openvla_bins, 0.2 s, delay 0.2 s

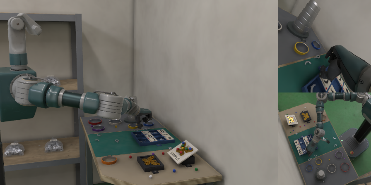R 30 183 1645, 25 88 41, 53 -48 70, 17, tips 17 24 106, 17 69 108, 7 44 74, -10 40 66, -22 40 57. Base. Camera 573, 1 -98 -22

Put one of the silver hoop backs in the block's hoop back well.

119 135 133 112 110 142 45 128 128 128 128 128 128 128 128 128 128 128 128 129 127 129 128 128 128
